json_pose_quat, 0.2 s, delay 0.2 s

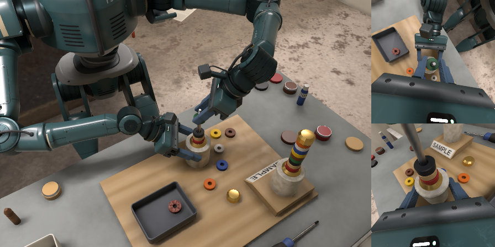R 448 168 70, 34 78 -53, 92 -40 1, 71. L 450 171 205, -31 -47 -82, -84 54 0, 30. Base. Camera 932 -81 784, -60 27 -75, 40 92 0
{"right": {"position": [0.448, 0.168, 0.070], "rotation": [0.263, -0.731, -0.482, -0.406], "gripper": 0.071}, "left": {"position": [0.450, 0.171, 0.205], "rotation": [0.262, 0.456, -0.839, 0.140], "gripper": 0.030}, "base": [0.000, 0.000, 0.000]}

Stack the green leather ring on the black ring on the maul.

{"right": {"rotation": [0.262, -0.730, -0.482, -0.407], "gripper": 0.062}, "left": {"position": [0.450, 0.172, 0.162], "rotation": [0.262, 0.457, -0.838, 0.140], "gripper": 0.000}}
